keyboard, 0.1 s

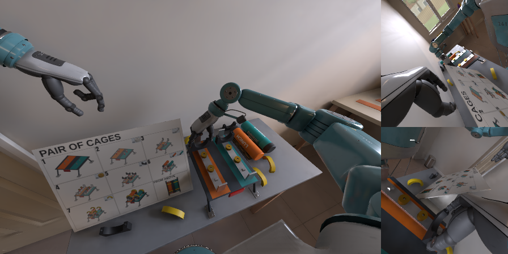R 41 405 343, -1 100 0, -95 -1 -32, 54, tips 16 0 125, 16 92 127, 6 45 63. L -267 196 276, 0 100 0, -92 0 -38, 19, tips 16 -22 124, 16 -70 125, 7 -43 74. Base. Head -21 43. Camera 1329, 0 69 73, 100 0 0

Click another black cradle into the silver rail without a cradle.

R> z2 thumb 0 -1 0 index 0 1 0
